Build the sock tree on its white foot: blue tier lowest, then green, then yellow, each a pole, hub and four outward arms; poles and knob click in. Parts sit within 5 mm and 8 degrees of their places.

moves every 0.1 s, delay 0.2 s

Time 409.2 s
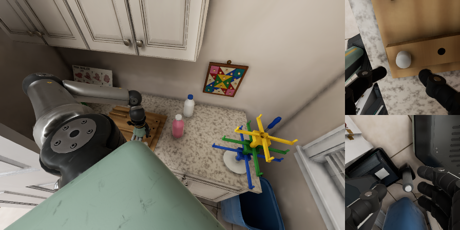C548 R561778176500600500428500570040t500470645i523528646m500528646r477528646e582632176 L456663343498600495550505586042t500531645i523398629m500471647r477400632e395558329 E545548

L500513498
L501517498501500500500
L500518498
L500516498
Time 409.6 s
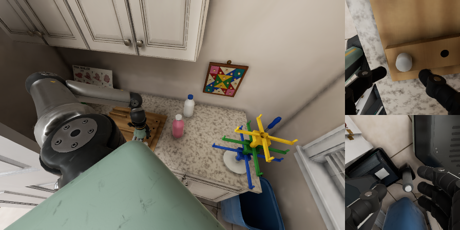C548 R561778176500600500428500570040t500470645i523528646m500528646r477528646e582632176 L456667342498600495551505586042t500531645i523398629m500471647r477400632e396558331 E545548

L500513498
L500509499
L500504499
hold
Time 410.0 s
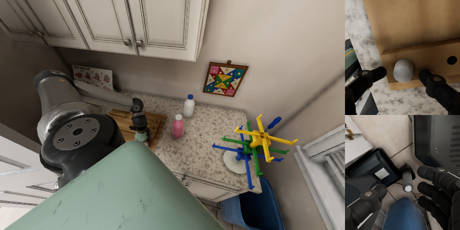C548 R561778176500600500428500570040t500470645i523528646m500528646r477528646e582632176 L457674342497600496550505586042t500531645i523398629m500471647r477400632e399558334 E545548

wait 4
L501499498
hold
hold
hold
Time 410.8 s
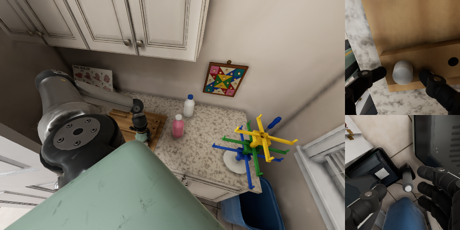C548 R561778176500600500428500570040t500470645i523528646m500528646r477528646e582632176 L457675342498600496550505586042t500531645i523398629m500471647r477400632e400558335 E545548

L500500499500500501500t500497500m500503500r500497497
L499500499t500495500m500505500
Lm500505500
L499499499t500495500m500505500r500497497
Lt500495500m500505500
